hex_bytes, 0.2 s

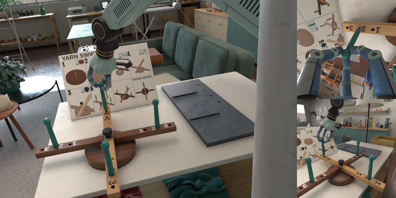R -215 339 792, -32 89 33, -40 19 -90, 17, tips 0 -17 146, 15 8 146, -14 8 146. Base. Camera 531, -4 47 88, 100 9 0

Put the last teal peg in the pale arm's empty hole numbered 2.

81A80A831800800800FB9800800800800800800800800800800800800
